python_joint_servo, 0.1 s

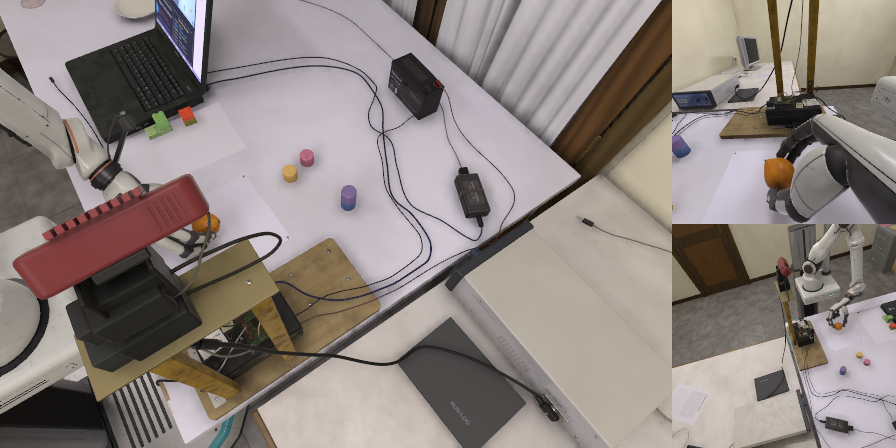R joints -46 30 138 138 -66 57, 426 68 69, 60 -16 -78, -26 -97 0, 51, tips 21 31 176, 34 103 178, 9 103 178, -15 61 79, -31 59 72. Torso joints 528. Camera 441 -441 860, 26 39 -89, 83 -55 0
arm.servo_j([-0.809, 0.523, 2.411, 2.406, -1.156, 1.003])
arm.gripper.move(0.051)
arm.move_thumb(0.021, 0.031, 0.176)
arm.move_index(0.034, 0.103, 0.178)
arm.move_middle(0.009, 0.103, 0.178)
arm.move_ring(-0.015, 0.061, 0.079)
arm.move_little(-0.031, 0.059, 0.072)
torso.move(0.528)

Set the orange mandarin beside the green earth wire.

arm.servo_j([-0.808, 0.546, 2.405, 2.392, -1.137, 1.007])
arm.gripper.move(0.036)
arm.move_thumb(0.022, 0.044, 0.174)
arm.move_index(0.033, 0.096, 0.176)
arm.move_middle(0.009, 0.098, 0.176)
arm.move_ring(-0.015, 0.062, 0.079)
